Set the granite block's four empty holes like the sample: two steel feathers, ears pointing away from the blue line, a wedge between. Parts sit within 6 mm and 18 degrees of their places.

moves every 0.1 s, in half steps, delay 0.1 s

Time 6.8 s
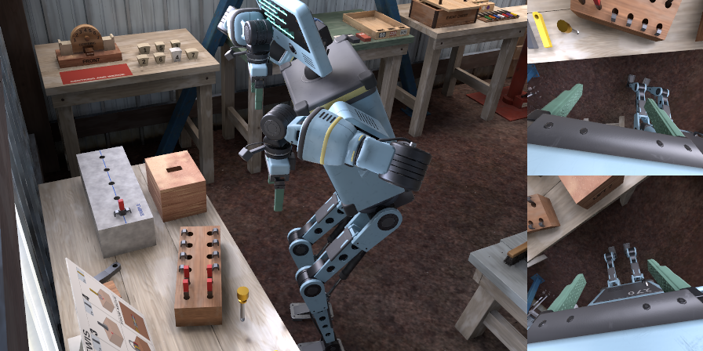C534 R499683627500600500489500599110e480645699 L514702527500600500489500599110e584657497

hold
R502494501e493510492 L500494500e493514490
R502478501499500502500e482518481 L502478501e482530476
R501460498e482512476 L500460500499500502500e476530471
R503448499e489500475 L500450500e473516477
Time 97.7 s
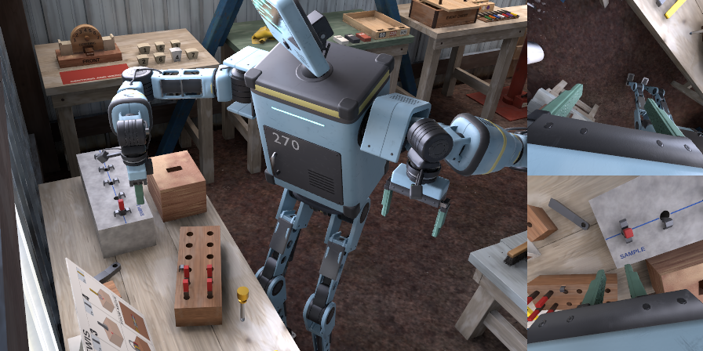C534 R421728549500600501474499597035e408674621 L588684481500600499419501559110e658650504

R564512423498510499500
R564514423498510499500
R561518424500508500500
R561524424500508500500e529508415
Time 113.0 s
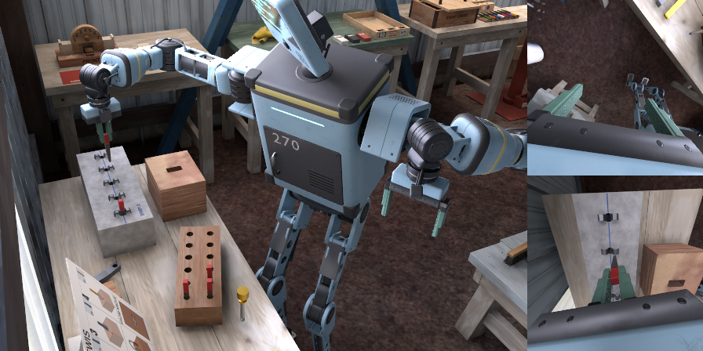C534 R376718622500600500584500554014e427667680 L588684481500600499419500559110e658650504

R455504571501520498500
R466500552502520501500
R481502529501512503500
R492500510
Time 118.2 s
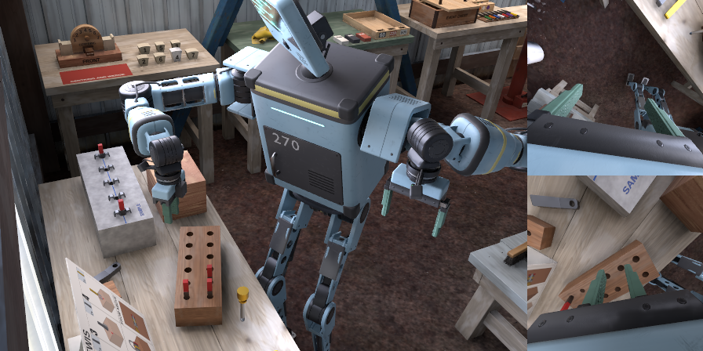C534 R446732533500600501524499597034e413676598 L588684481500600499419501559110e658650504

R567504416498480499500
R566506418500480500500
R564510417500478500500
R562512418500478500500
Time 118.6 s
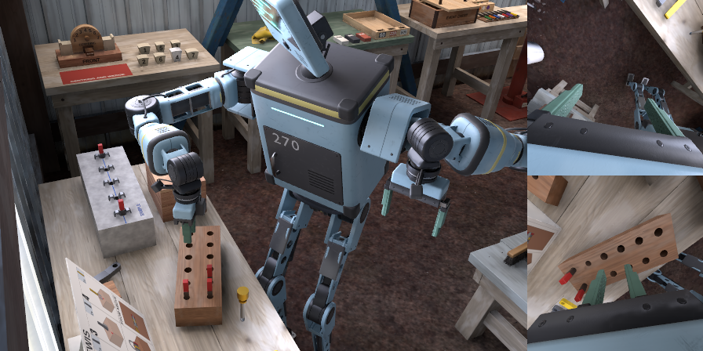C534 R460733514500600501508499600034e424677578 L588684481500600499419501559110e658650504

R552516434498478499500
R539516452498480499500
R520512475
R505508491
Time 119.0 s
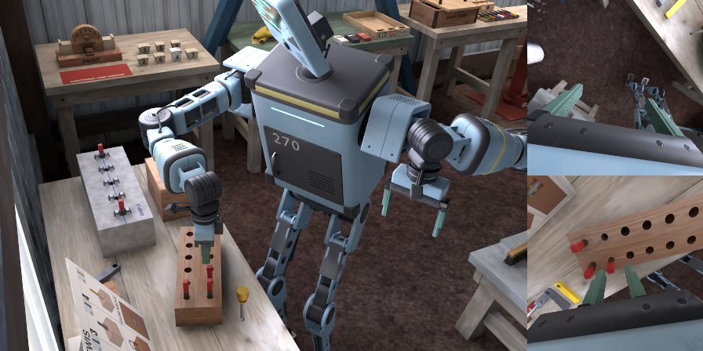C534 R471736501500600501492499600034e434679567 L588684481500600499419501559110e658650504

hold
hold
R500500500500498500500
hold
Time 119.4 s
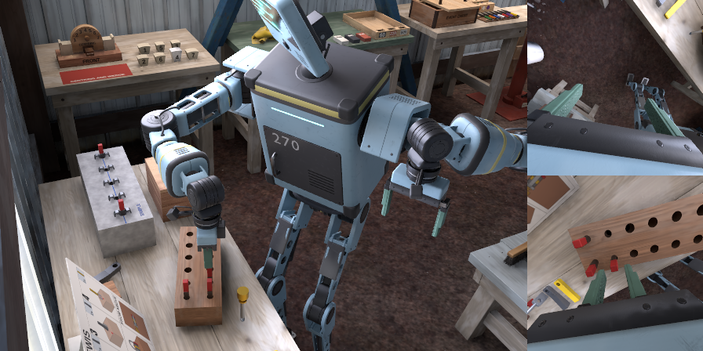C534 R471737500500600500492500600034e434679567 L588684481500600499419501559110e658651504

hold
R501524498
R501548496
R501550498
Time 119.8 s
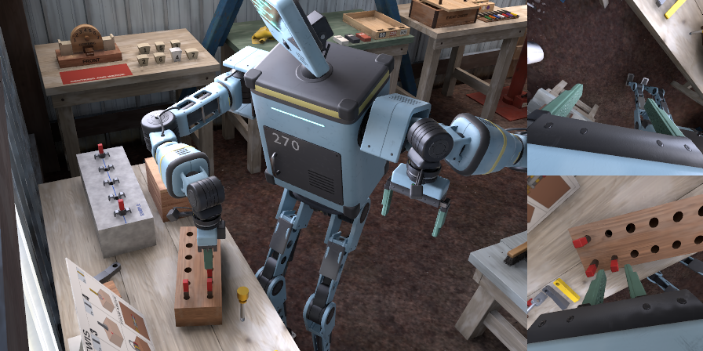C534 R471741500500600501492499600034e435682567 L588684481500600499419501559110e658651504

R501536498
R500520500
hold
hold
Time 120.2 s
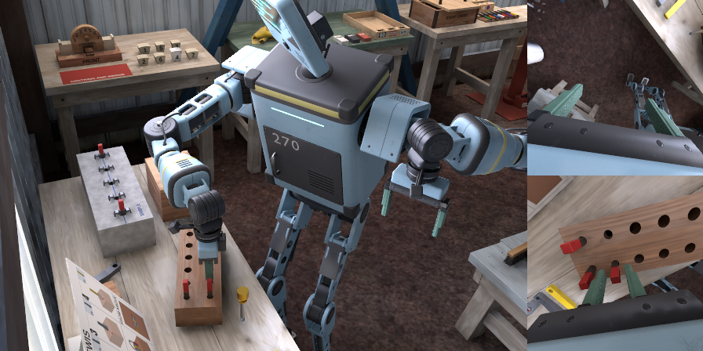C534 R471748500500600501491499600034e435684567 L588684481500600499419501559110e658651504

R500500500500500500466
hold
hold
hold
